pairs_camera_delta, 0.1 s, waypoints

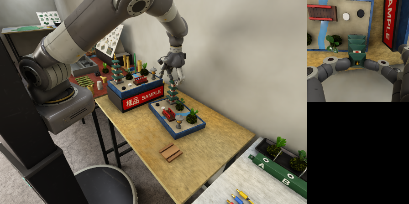R 115 -120 894, 2 79 61, -45 -54 71, 26, tips 0 -27 158, 30 95 177, 0 23 160, -30 94 176. Base. Camera 581, 0 -83 -56

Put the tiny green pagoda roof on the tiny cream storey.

position x=+0 y=+7 z=+5 rotation rx=-0.4 ry=+0.2 rz=-0.2 grip=+1 thumb thumb_x=+0 thumb_y=-1 thumb_z=+0 index index_x=+0 index_y=+0 index_z=+0 middle middle_x=+0 middle_y=+1 middle_z=+0 ring ring_x=+0 ring_y=+0 ring_z=+0 | base forward=+0 left=+0 turn_left=-0.1
